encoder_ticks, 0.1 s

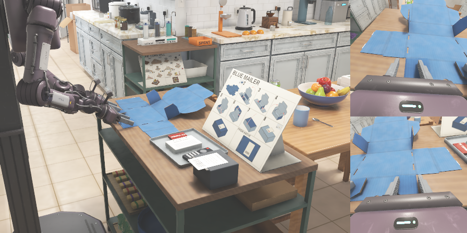R joints -19 19 -50 93 47 -12 18, 388 -102 886, 87 0 -49, -1 -100 0, 50. L joints -15 21 -56 92 51 -14 20, 388 92 884, 87 0 -50, 0 -100 0, 50. Torso joints 921. Base. Camera -98 -1612 1545, 40 84 -38, 90 -43 -1
1827,2267,1483,3108,2581,1914,2248,50,1874,2282,1414,3090,2627,1883,2274,50,921,0,0,2048

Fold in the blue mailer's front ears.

1807,2290,1485,3202,2598,1866,2197,50,1857,2307,1416,3185,2647,1839,2219,50,921,0,0,2048
